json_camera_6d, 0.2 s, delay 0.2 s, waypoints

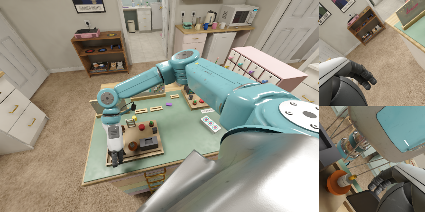R -169 185 464, -23 73 64, 30 68 -67, 64, tips 15 8 124, 24 86 125, 6 86 125. L -459 243 235, 0 67 74, 37 68 -63, 60, tips 15 -9 125, 24 -84 125, 7 -84 125. Base. Head -42 47. Camera 533, 0 -68 -73
{"right": {"position": [-0.169, 0.185, 0.464], "rotation": [0.926, -0.039, 0.375, 0.298, 0.684, -0.666], "gripper": 0.064, "thumb": [0.015, 0.008, 0.124], "index": [0.024, 0.086, 0.125], "middle": [0.006, 0.086, 0.125]}, "left": {"position": [-0.459, 0.243, 0.235], "rotation": [0.929, -0.276, 0.247, 0.371, 0.685, -0.627], "gripper": 0.060, "thumb": [0.015, -0.009, 0.125], "index": [0.024, -0.084, 0.125], "middle": [0.007, -0.084, 0.125]}, "base": [0.000, 0.000, 0.000], "head": [-0.735, 0.822]}

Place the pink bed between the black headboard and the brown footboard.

{"right": {"position": [-0.169, 0.175, 0.454], "rotation": [0.927, -0.028, 0.373, 0.288, 0.688, -0.666], "gripper": 0.064, "thumb": [0.015, 0.008, 0.124], "index": [0.024, 0.087, 0.125], "middle": [0.006, 0.086, 0.125]}, "left": {"position": [-0.460, 0.244, 0.235], "rotation": [0.929, -0.276, 0.247, 0.371, 0.685, -0.627], "gripper": 0.059, "thumb": [0.015, -0.010, 0.125], "index": [0.024, -0.084, 0.125], "middle": [0.007, -0.083, 0.125]}, "base": [0.000, 0.000, 0.000], "head": [-0.747, 0.821]}
